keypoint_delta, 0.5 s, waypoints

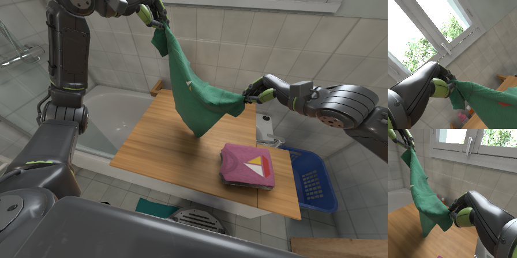R 170 286 345, -53 79 31, 1 -36 93, 0, tips 14 51 120, 23 57 126, 3 51 124, -12 48 122, -27 50 109. L -98 139 509, 36 82 45, -51 57 -64, 0, tips 16 -52 120, 23 -58 127, 3 -52 125, -12 -47 122, -28 -49 110. Base. Head 12 52. Camera 1368, 0 79 61, 100 0 0

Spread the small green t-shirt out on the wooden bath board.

R494457529551512534554509532t505522487i497477489m501493496r500500500l500500500 L493515538482501510478502513t504478487i497524489m502510495r500500500l500500500 B500500500
